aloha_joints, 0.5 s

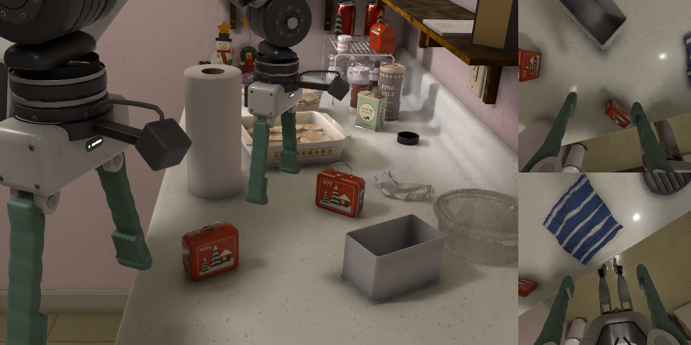R joints 165 1 -104 96 -70 49 -172, 434 12 262, 0 0 -100, 0 -100 0, 124. L joints 11 127 19 120 -72 32 132, 420 483 162, 1 0 -100, -7 -100 0, 108. Torso joints 491. Camera 709 -306 560, -34 84 -42, 93 38 2
[0.189, 2.225, 0.340, 2.087, -1.258, 0.556, 2.306, 0.87, 2.888, 0.012, -1.819, 1.671, -1.222, 0.863, -3.010, 1.00, 0.491]

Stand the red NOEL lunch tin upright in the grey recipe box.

[0.326, 2.138, 0.284, 2.356, -1.224, 0.483, 2.146, 0.87, 2.888, 0.014, -1.819, 1.673, -1.221, 0.863, -3.010, 1.00, 0.491]
